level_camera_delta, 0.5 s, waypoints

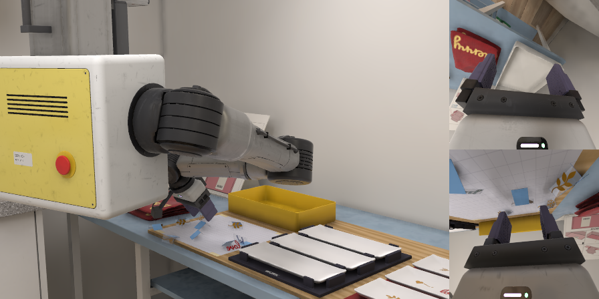R -64 421 1477, 46 81 37, -64 1 77, 54. L -444 239 1647, 0 100 0, -85 0 53, 94. Base. Camera 475, 0 17 99, 100 1 0

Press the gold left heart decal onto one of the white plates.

R505521504501500501500 L500500500 B500500500
